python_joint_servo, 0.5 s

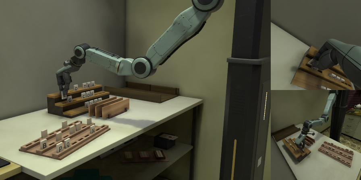R joints -13 37 69 -10 -67 15, 812 155 137, 6 0 -100, 100 -2 6, 0, tips 19 45 149, 22 67 151, 8 53 78, -14 51 69. Torso joints 647. Base. Camera -455 1198 477, 59 -78 -20, -80 -60 1
arm.servo_j([-0.230, 0.644, 1.212, -0.179, -1.177, 0.264])
arm.gripper.move(0.000)
arm.move_thumb(0.019, 0.045, 0.149)
arm.move_index(0.022, 0.067, 0.151)
arm.move_middle(0.008, 0.053, 0.078)
arm.move_ring(-0.014, 0.051, 0.069)
torso.move(0.647)
base.move(0.000, 0.000, 0.000)

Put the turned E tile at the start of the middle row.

arm.servo_j([-0.227, 0.633, 1.170, -0.177, -1.121, 0.269])
arm.move_thumb(0.020, 0.054, 0.147)
arm.move_index(0.023, 0.059, 0.149)
